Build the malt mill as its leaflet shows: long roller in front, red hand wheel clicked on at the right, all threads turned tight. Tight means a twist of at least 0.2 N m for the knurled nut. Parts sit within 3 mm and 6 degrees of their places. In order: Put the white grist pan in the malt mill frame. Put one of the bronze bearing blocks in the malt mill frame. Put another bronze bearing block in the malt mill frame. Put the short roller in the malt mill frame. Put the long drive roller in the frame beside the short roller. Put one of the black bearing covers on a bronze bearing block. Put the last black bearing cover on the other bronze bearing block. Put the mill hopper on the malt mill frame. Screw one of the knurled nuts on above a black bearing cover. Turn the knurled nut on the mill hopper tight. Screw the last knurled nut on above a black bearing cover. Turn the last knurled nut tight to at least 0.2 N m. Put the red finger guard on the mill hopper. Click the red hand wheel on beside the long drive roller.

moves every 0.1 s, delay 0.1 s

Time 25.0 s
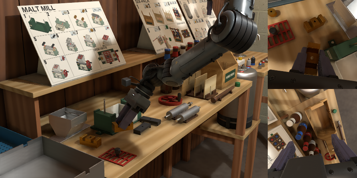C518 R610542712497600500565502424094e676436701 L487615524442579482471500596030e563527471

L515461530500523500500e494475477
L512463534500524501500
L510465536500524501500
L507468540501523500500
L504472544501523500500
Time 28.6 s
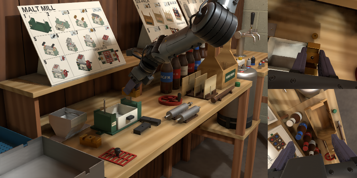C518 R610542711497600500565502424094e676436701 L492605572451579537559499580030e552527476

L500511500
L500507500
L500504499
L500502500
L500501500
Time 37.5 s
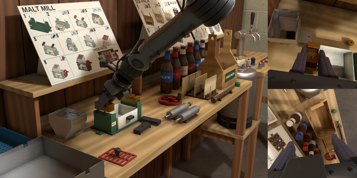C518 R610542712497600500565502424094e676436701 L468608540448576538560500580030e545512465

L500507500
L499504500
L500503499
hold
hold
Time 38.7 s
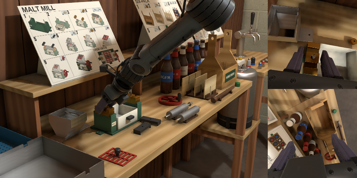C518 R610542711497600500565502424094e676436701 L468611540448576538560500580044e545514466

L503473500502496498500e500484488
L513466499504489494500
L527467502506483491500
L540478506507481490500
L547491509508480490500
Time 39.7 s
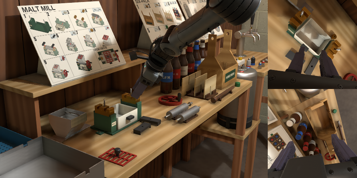C518 R610542711497600500565502424094e676436701 L504599547454584527503471596039e563514458

L548516519508480490500
L547516519508480490500
L547517519507481489500
L547518519507481489500
L547518518507480490500
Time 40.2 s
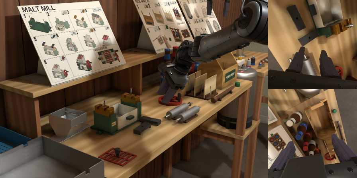C518 R610542711497600500565502424094e676436701 L530607557462590523461462584039e583526467

L547518517507480490500e538514520
L546517515507481490500e538510519
L540515511506485492500e530506515
L530511507504490495500
L516506503502495498500
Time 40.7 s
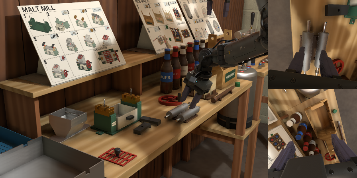C518 R610542712497600500565502424094e676436701 L554617565470593523430462560039e600531475

hold
L500500500
hold
L500500502
L502500511499500498500
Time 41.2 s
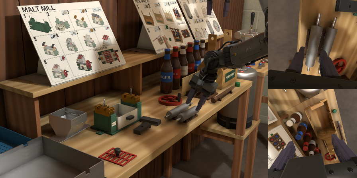C518 R610542711497600500565502424094e676436701 L557617565470593523428462558039e601531476

L503502519498500496500
L497511509497500496500
L489520494497500497500
L488524492498500498500
L492522500
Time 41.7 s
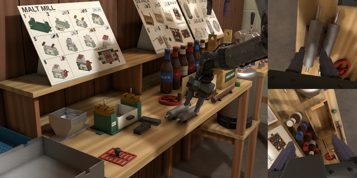C518 R610542711497600500565502424094e676436701 L554624568475595519426469559039e600536482

L497513503
L499505501
hold
L500500500500500500461
hold
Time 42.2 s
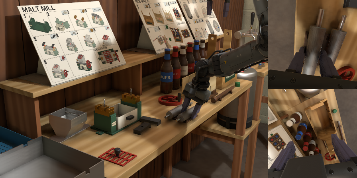C518 R610542712497600500565502424094e676436701 L553628569476595519426469559039e599537484

hold
hold
hold
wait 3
L500486500e504497497
L496473500
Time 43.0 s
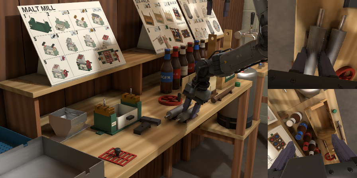C518 R610542712497600500565502424094e676436701 L553628568476595519426470560031e600537484

L479468500503499503500
L462467498505499506500
L453468496506499507500
L452470495505499508500
L452472493505499508500
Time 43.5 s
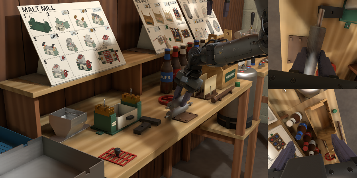C518 R610542711497600500565502424094e676436701 L537612567469592525428460556031e597534479

L452474492506500508500
L451475490506500507500e493500498
L451476490505499507500
L451477490505499508500
L450479489505499508500
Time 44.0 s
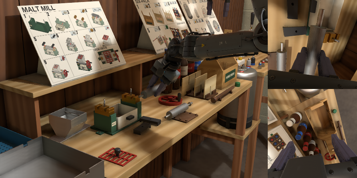C518 R610542712497600500565502424094e676436701 L511600563456584533433445551031e591534477

L449483489505499507500
L449488491504499505500
L451500492502499503500
L456511494
L473520496
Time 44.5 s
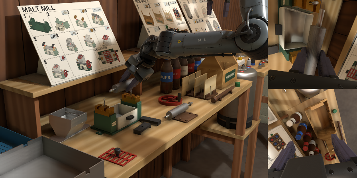C518 R610542711497600500565502424094e676436701 L484596559449577538438437546031e576537481

L489523498
L499516499
L501504500
hold
hold
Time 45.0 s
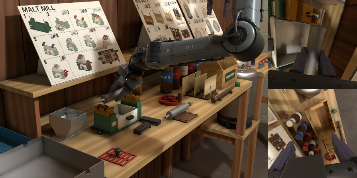C518 R610542712497600500565502424094e676436701 L478604558449577538438436546031e573538483

L500500499501500501500
L499501499
L499503499501500501500
L499503500e503502504
L500502500500500501500
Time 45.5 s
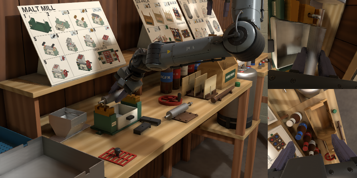C518 R610542711497600500565502424094e676436701 L478606558448576539439435545031e574538484

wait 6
L499497500
hold
hold
hold
L499502499
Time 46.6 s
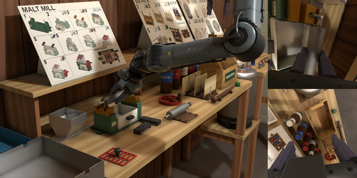C518 R610542712497600500565502424094e676436701 L478607558448576538439435545031e574539484

L499505499
L500505500
L500504500
L500503500
L500500500
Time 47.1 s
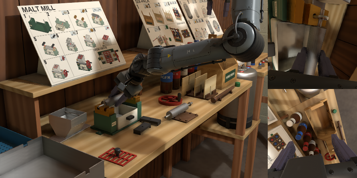C518 R610542712497600500565502424094e676436701 L478610558448576538439435545031e574539485

hold
hold
L499500500500500500510
L499500500500500500508
hold
hold
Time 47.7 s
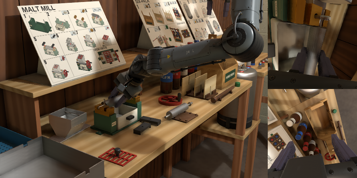C518 R610542711497600500565502424094e676436701 L478610558448576538439435545041e574539485

hold
hold
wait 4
L501501500
hold
hold
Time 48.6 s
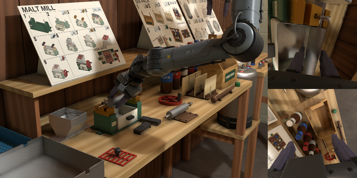C518 R610542711497600500565502424094e676436701 L478611558448576538439435545039e574539485

hold
L506490496
L513481493
L523478497498500497500
L532479505496501495500
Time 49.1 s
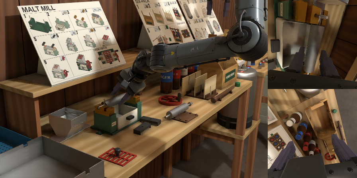C518 R610542711497600500565502424094e676436701 L484604556449578537438437546039e578537481

L540487511495501494500
L546498513495501492500
L547505515495501492500e518502504
L546509515494501493500
L547513515494501492500
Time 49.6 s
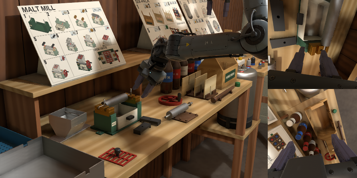C518 R610542712497600500565502424094e676436701 L508603563461587530431451553039e587536480

L546515515495501492500
L545517515495500493500
L545518514494501493500
L544518514494501492500
L542517514495501493500
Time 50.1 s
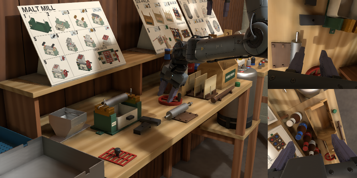C518 R610542711497600500565502424094e676436701 L533612571474594520426467558039e588537482

L536515512495501494500
L527510507496500495500
L515505504
hold
hold
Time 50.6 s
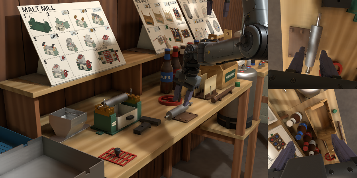C518 R610542711497600500565502424094e676436701 L545617574480597515424475560039e586539484

hold
hold
hold
L500500501
L499500501
hold
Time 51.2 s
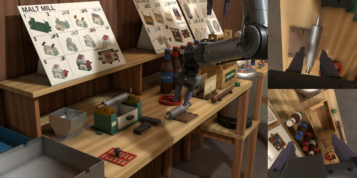C518 R610542712497600500565502424094e676436701 L545617574480597516424475560039e586539484

hold
hold
L498511503
L496522505499500499500
L496526506e502508516
L496523505
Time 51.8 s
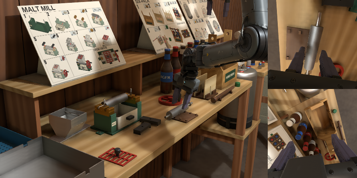C518 R610542712497600500565502424094e676436701 L544623576481597515424476560039e587541489

L498514501
L499504500
hold
L500500500500500500461
hold
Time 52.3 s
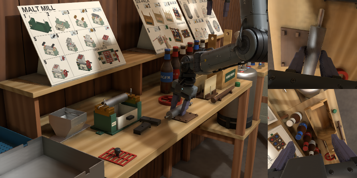C518 R610542712497600500565502424094e676436701 L543628577481597515424476560039e586542491

hold
hold
hold
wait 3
L500488500
L497475499501500501500
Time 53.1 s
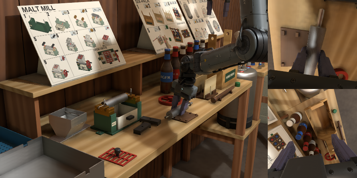C518 R610542712497600500565502424094e676436701 L543628576482597515424477561031e586542490

L482467495505500506500
L468464488508499511500
L461466483510499513500e496482470
L459469481511500514500e498481471
L459472480511499514500e495480471
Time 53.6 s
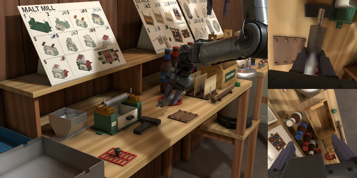C518 R610542711497600500565502424094e676436701 L530612571467591526429458556031e584534476

L458473479510499514500e493480473
L457475478510499514500
L457478478511499515500
L455481479511499515500
L453485480510499514500
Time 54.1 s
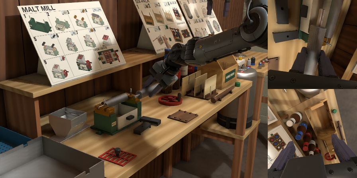C518 R610542711497600500565502424094e676436701 L506599560444571542443430543031e580524465

L452493484509499513500
L455502487508499512500
L469512492506499508500
L485519496
L496514499
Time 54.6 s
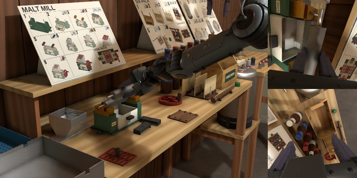C518 R610542711497600500565502424094e676436701 L485601553432553551457415532031e575527468

hold
L500498500
hold
L500499500
L499500500
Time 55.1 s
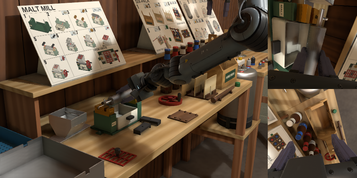C518 R610542712497600500565502424094e676436701 L485604553432553550457415532031e575528469

L499502500
L500504500
L500505499
L500503499
hold
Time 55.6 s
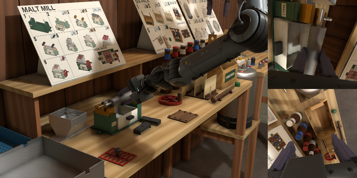C518 R610542712497600500565502424094e676436701 L485607553432553550457415532031e575529470

hold
hold
hold
L499497499
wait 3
L500502500
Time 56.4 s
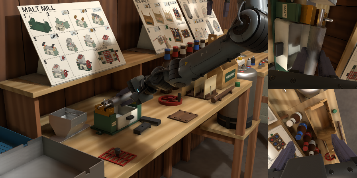C518 R610542712497600500565502424094e676436701 L485606553432553550457415532031e575529470

L500506500
L500506500501500501500
L500504500
L500502499
L500501500
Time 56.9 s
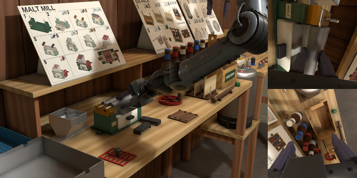C518 R610542712497600500565502424094e676436701 L485610553432553551457415531031e575531472

hold
hold
L500501500500500500510
L500501500500500500508
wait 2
L500501500
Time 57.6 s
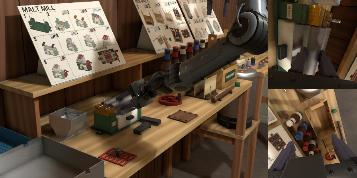C518 R610542712497600500565502424094e676436701 L485610553431552551458415531039e575531472

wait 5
L501500500
hold
hold
hold
L508491495
L515483489498500499507
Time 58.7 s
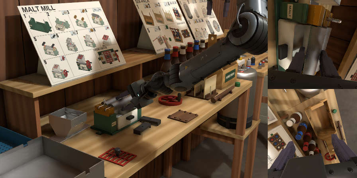C518 R610542712497600500565502424094e676436701 L486609553432552551458415531039e576530471

L515488487492497496500
L510497490485494494500
L509502491481493492500
L511505489480492491500
L510505489479492492500
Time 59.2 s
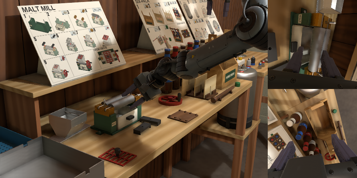C518 R610542711497600500565502424094e676436701 L493607546435571527445432547046e579527468

L510506490479492492500
L510508490480492491500
L510509491480492491500
L509510492479492492500
L509510493479492492500
